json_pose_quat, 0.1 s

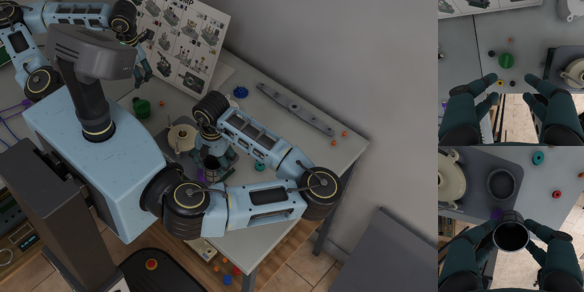R 290 -91 176, 0 -1 -100, 30 -95 1, 40, tips 19 -28 131, 19 28 131, -19 28 131, -19 -28 131. L 344 285 202, 0 0 -100, 0 -100 0, 42, tips 18 29 131, 19 -29 131, -19 -29 131, -19 29 131. Base. Camera -216 -598 1230, 43 41 -81, 69 -72 0
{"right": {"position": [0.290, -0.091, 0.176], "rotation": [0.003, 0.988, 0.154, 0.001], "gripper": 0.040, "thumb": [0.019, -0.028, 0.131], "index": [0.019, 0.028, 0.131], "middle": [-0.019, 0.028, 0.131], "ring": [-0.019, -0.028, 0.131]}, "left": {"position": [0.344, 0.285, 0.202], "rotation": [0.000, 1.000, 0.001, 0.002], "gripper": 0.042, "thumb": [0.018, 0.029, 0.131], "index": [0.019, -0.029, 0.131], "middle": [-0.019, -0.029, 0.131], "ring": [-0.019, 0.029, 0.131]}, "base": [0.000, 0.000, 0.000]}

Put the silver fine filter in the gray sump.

{"right": {"position": [0.286, -0.070, 0.172], "rotation": [0.000, 0.990, 0.139, 0.000], "gripper": 0.025, "thumb": [0.019, -0.018, 0.128], "index": [0.019, 0.013, 0.127], "middle": [-0.019, 0.013, 0.127], "ring": [-0.019, -0.014, 0.127]}, "left": {"rotation": [0.001, 1.000, 0.001, 0.002], "ring": [-0.019, 0.028, 0.132]}}
